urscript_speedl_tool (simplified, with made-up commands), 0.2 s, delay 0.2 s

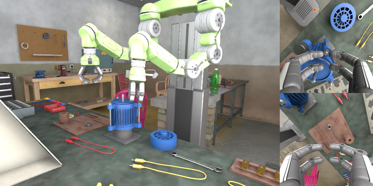R -258 125 951, -2 100 8, -96 0 -28, 14, tips 19 -15 131, 18 15 130, -18 15 130, -18 -15 131. L -20 182 770, -8 100 -1, 15 0 -99, 14, tips 19 15 131, 18 -15 131, -18 -15 131, -18 15 130. Base. Camera 356, 0 18 98, 100 -1 0

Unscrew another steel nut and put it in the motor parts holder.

right: speedl(in_tool([0.000, 0.000, 0.000, 0.00, 0.00, 0.00]), a=5)
right: rq_move(226)
right: set_thumb([0.000, 0.000, 0.000])
right: set_index([0.000, 0.000, 0.000])
right: set_middle([0.000, 0.000, 0.000])
right: set_ring([0.000, 0.000, 0.000])
left: speedl(in_tool([0.006, -0.035, -0.001, 0.20, -0.03, 2.13]), a=5)
left: rq_move(227)
left: set_thumb([0.000, 0.000, 0.000])
left: set_index([0.000, 0.000, 0.000])
left: set_middle([0.000, 0.000, 0.000])
left: set_ring([0.000, 0.000, 0.000])
set_base([0.000, 0.000, 0.00])
